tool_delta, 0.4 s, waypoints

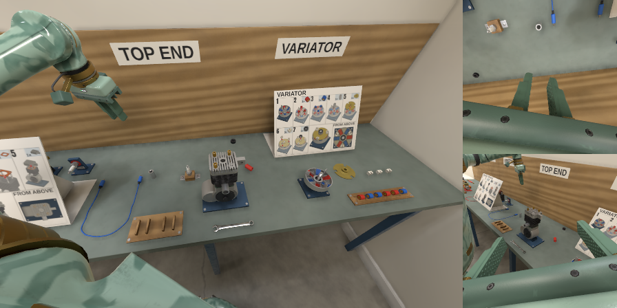R 332 209 73, -77 12 63, 56 -36 75, 110. L -349 264 440, 5 97 24, -97 -1 26, 24. Base. Camera 562, 0 70 71, 100 0 0

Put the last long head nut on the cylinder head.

R500500500 L500500500 B461565482
